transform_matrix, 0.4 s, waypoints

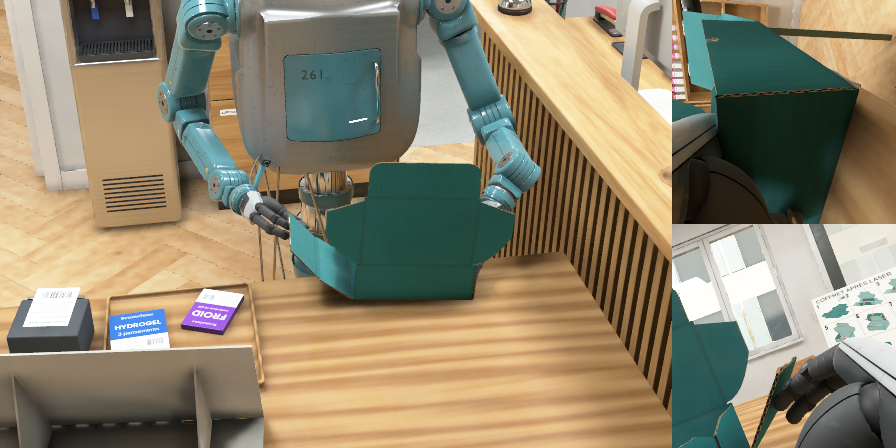R 351 -113 882, 54 79 -28, 82 -43 37, 47, tips 15 16 124, 21 78 125, 4 77 125. L 492 198 829, 69 -8 -72, 7 100 -4, 3, tips 12 -41 122, 20 -59 124, 4 -60 124. Base. Camera 2027 -306 1913, -84 14 -52, 17 99 -1
right matrix: -0.176 0.822 0.542 0.351 0.434 -0.429 0.792 -0.113 0.884 0.375 -0.281 0.882; gripper: 0.047; thumb: 0.015 0.016 0.124; index: 0.021 0.078 0.125; middle: 0.004 0.077 0.125
left matrix: -0.719 0.073 0.691 0.492 0.023 0.996 -0.082 0.198 -0.694 -0.043 -0.719 0.829; gripper: 0.003; thumb: 0.012 -0.041 0.122; index: 0.020 -0.059 0.124; middle: 0.004 -0.060 0.124
base: 0.000 0.000 0.000

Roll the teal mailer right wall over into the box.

right matrix: -0.310 0.838 0.448 0.360 0.458 -0.281 0.843 -0.064 0.833 0.467 -0.297 0.912; gripper: 0.046; index: 0.022 0.077 0.126; middle: 0.004 0.078 0.125
left matrix: -0.730 0.076 0.680 0.492 0.033 0.997 -0.076 0.198 -0.683 -0.033 -0.730 0.815; gripper: 0.000; thumb: 0.019 -0.064 0.110; index: 0.020 -0.043 0.117; middle: 0.005 -0.052 0.121
